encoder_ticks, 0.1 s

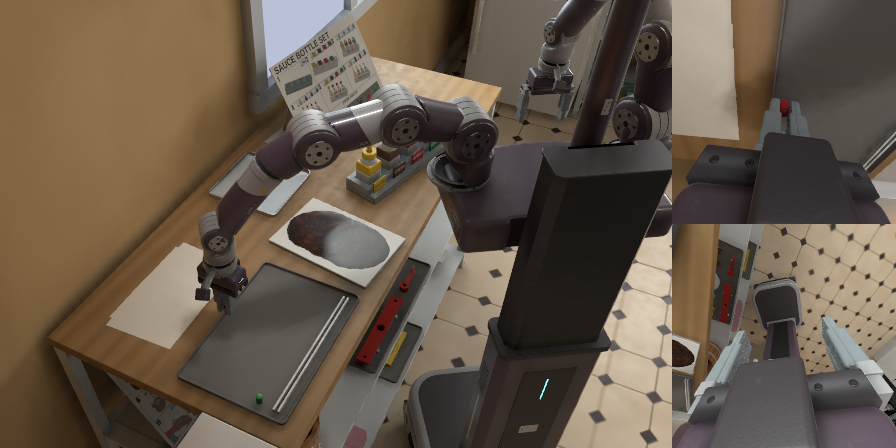R joints -18 7 23 121 0 29 18, 333 -99 262, 0 0 -100, 0 -100 0, 94. L joints 99 68 18 54 0 40 -133, -21 699 56, -1 1 -100, -56 -83 -1, 12. Torso joints 885. Base. Camera -969 575 1165, 73 -9 -68, -12 -99 0
1848,2124,2314,3429,2047,2374,2248,94,3173,2826,2247,2657,2045,2499,539,12,885,0,0,2048

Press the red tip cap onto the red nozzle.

1848,2123,2314,3429,2048,2375,2248,94,3126,2685,2328,2804,2046,2421,586,0,885,0,0,2048
